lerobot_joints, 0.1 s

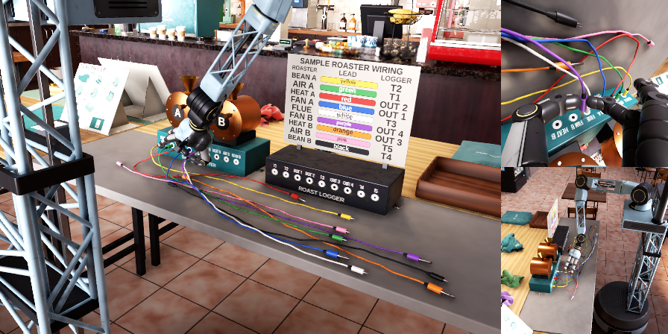R joints 22 90 27 113 -24 -27 -99, 553 219 71, 27 55 -79, -21 84 51, 6, tips 0 -17 159, 30 95 176, 0 12 161, -30 108 170. Torso joints 818. Base. Camera -430 -819 586, 73 58 -36, 62 -78 3
{"j1.pos": 22.2, "j2.pos": 89.5, "j3.pos": 27.1, "j4.pos": 113.1, "j5.pos": -23.5, "j6.pos": -27.0, "j7.pos": -99.0, "grip.pos": 4, "thumb_x.pos": 0.0, "thumb_y.pos": -17.0, "thumb_z.pos": 158.9, "index_x.pos": 30.3, "index_y.pos": 94.9, "index_z.pos": 176.2, "middle_x.pos": 0.0, "middle_y.pos": 12.5, "middle_z.pos": 160.6, "ring_x.pos": -30.3, "ring_y.pos": 108.0, "ring_z.pos": 170.3, "t1.pos": 817.8, "forward.pos": 0.0, "left.pos": 0.0, "turn_left.pos": 0.0}

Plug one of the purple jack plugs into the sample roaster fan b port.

{"j1.pos": 24.5, "j2.pos": 93.1, "j3.pos": 28.8, "j4.pos": 111.0, "j5.pos": -22.0, "j6.pos": -30.3, "j7.pos": -96.8, "grip.pos": 0, "thumb_x.pos": 0.0, "thumb_y.pos": -1.5, "thumb_z.pos": 149.2, "index_x.pos": 30.3, "index_y.pos": 95.3, "index_z.pos": 175.9, "middle_x.pos": 0.0, "middle_y.pos": -11.4, "middle_z.pos": 144.4, "ring_x.pos": -30.3, "ring_y.pos": 108.7, "ring_z.pos": 169.9, "t1.pos": 819.6, "forward.pos": 0.0, "left.pos": 0.0, "turn_left.pos": 0.0}
